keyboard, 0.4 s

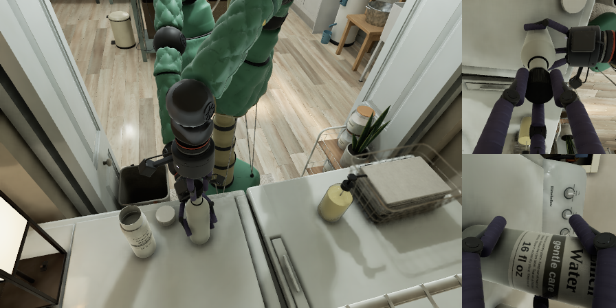R -32 673 328, 42 28 -86, 55 -83 0, 81. L -52 508 342, 0 100 0, -73 0 68, 30. Camera 754, 4 75 66, 100 -6 0

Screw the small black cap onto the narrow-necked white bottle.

R> x10 L> f8 s1 x30
